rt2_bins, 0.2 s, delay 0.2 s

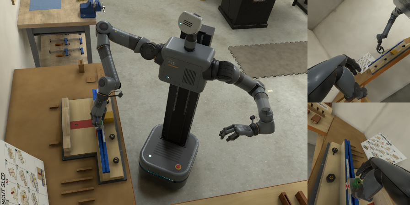R 514 -321 144, 3 -2 -100, 100 1 3, 37, tips 17 20 123, 26 73 125, 6 73 125, -13 40 63. L 368 343 206, 38 -55 -74, -43 61 -67, 49, tips 17 -14 123, 27 -79 124, 6 -79 124, -13 -40 67. Base. Camera 1444 260 1454, -66 -20 -72, -37 92 8

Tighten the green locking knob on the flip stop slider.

0 128 127 128 128 128 176 160 128 128 128 128 128 128 128 128 128 128 128 128 128 128 128 128 128 128 126 128 128 128 128 128 128 128 128 128 128 128 128 128 128 128
